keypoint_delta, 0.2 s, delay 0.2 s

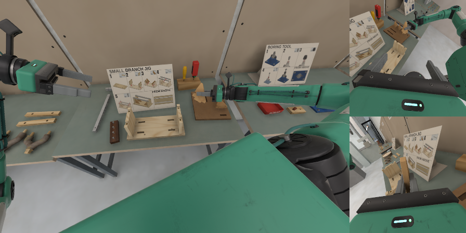R 136 444 513, -94 22 26, 31 23 92, 11. L -270 230 303, 80 52 30, 46 -21 -87, 110. Base. Camera 678, 0 79 61, 100 0 0

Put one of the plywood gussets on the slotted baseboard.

R395502467503499513497493493 L500500500500500500500500500 B500500500
